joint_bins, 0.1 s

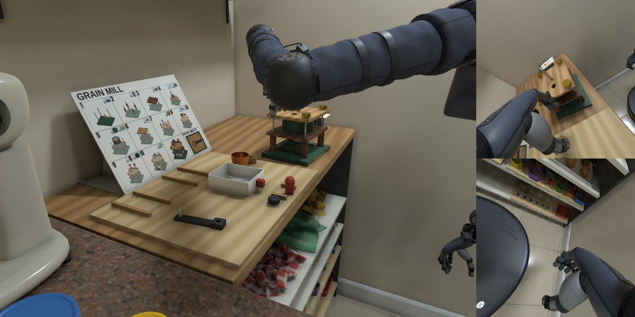R joints -24 11 -6 50 26 -11 -13, 96 -290 488, -37 0 -93, 93 0 -37, 60, tips 15 9 125, 21 84 126, 4 85 125, -12 85 122, -28 87 109. L joints 62 61 -55 104 97 -69 -29, 509 235 1093, 0 0 -100, -41 91 0, 66, tips 15 -6 125, 24 -87 125, 6 -87 125, -10 -41 65, -22 -39 59. Torso joints 798. Camera -155 956 1308, 71 -61 -35, -65 -76 -1

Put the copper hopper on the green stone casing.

128 128 128 128 128 128 128 160 128 128 128 128 128 128 128 128 128 128 128 128 128 128 128 125 131 129 121 125 133 130 175 128 128 128 128 128 128 128 128 128 128 128 128 128 128 128 128
